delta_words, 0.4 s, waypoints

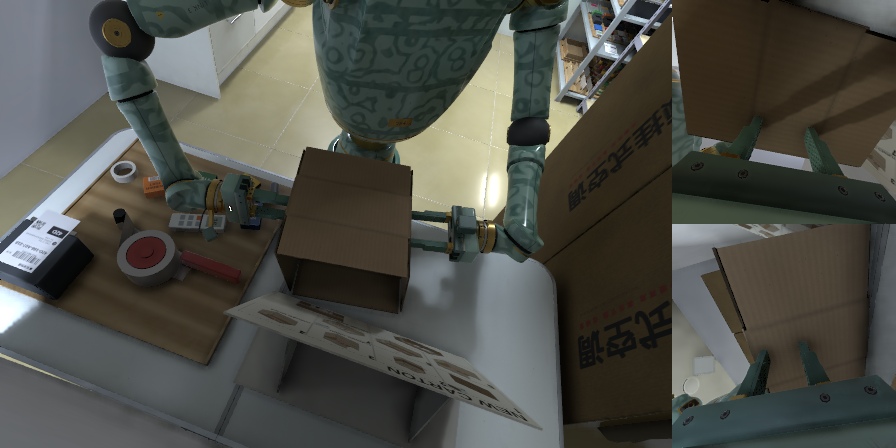R -36 593 436, 99 -1 -14, 1 100 0, 41. L 239 593 405, -98 13 14, -14 1 -99, 59. Base. Camera 723, 10 82 56, 99 -12 0

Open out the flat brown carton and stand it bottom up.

R right 12 up 42 near 7 tipaway 17 cw 1 tipright 1 close 1 L right 3 up 44 near 7 tipaway 17 ccw 1 tipleft 1 close 1 B500500500
